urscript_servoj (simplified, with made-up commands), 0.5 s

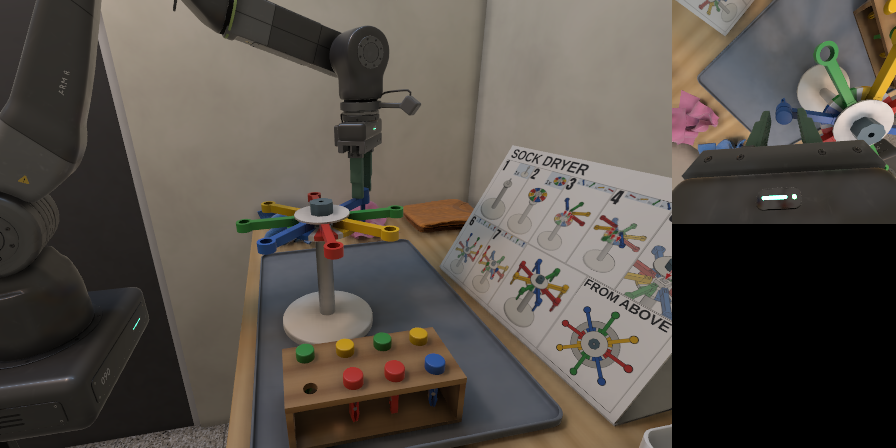R joints -16 37 72 0 71 46, 602 88 218, 0 0 -100, -50 -87 0, 38. Torso joints 473. Base. Camera 461 -539 396, 13 92 -36, 99 -16 -4
servoj([-0.2783, 0.6456, 1.2550, 0.0020, 1.2399, 0.8031])
rq_move(167)
set_torso([0.473])
set_base([0.000, 0.000, 0.0000])

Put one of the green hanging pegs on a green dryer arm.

servoj([-0.2646, 0.5987, 1.2421, 0.0062, 1.2923, 0.7620])
